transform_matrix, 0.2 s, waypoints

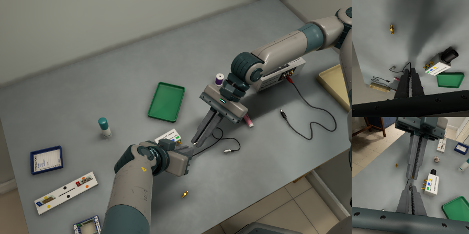R 450 -320 839, 35 59 -73, 86 -51 0, 8. L 474 -277 848, -37 -56 -74, 93 -26 -27, 7. Camera 459 63 1596, 8 -51 -86, -97 -22 3
right matrix: 0.372 0.861 0.347 0.450 0.629 -0.509 0.588 -0.320 0.683 0.000 -0.731 0.839; gripper: 0.008
left matrix: 0.036 0.928 -0.371 0.474 0.786 -0.255 -0.563 -0.277 -0.617 -0.272 -0.739 0.848; gripper: 0.007

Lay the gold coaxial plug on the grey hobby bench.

right matrix: 0.455 0.861 0.226 0.505 0.769 -0.508 0.388 -0.387 0.449 -0.003 -0.894 0.883; gripper: 0.000
left matrix: 0.349 0.858 -0.377 0.486 0.731 -0.501 -0.463 -0.272 -0.586 -0.114 -0.802 0.829; gripper: 0.000
